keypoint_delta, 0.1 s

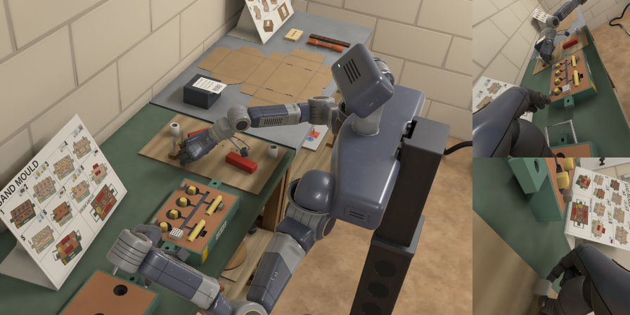R -86 1214 1531, -51 76 39, -61 0 -79, 11, tips 15 28 125, 15 64 126, 7 44 74, -10 40 66, -22 39 60. L -127 1046 934, 2 98 17, -7 17 -98, 96, tips 15 12 123, 21 -106 124, 4 -106 125, -13 -107 122, -28 -104 102. Base. Camera 2109, 4 61 79, 100 -7 0

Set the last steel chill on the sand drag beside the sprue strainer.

R500500500493500491507500509t501511497i502489496m500500497r500500497l501501498 L500500500 B500500500
